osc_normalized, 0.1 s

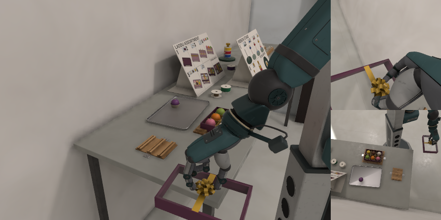R 104 -418 164, 0 0 -100, 7 -100 0, 23, tips 15 19 124, 14 71 125, 6 45 63. Base. Camera 527 -462 548, -90 -7 -44, -6 100 -3

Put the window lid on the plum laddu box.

[0.000, 0.000, 0.000, 0.000, 0.000, 0.000, 0.83, 0.000, 0.000, 0.000, 0.000, 0.000, 0.000, 0.000, 0.000, 0.000, 0.028, 0.000, -0.017]
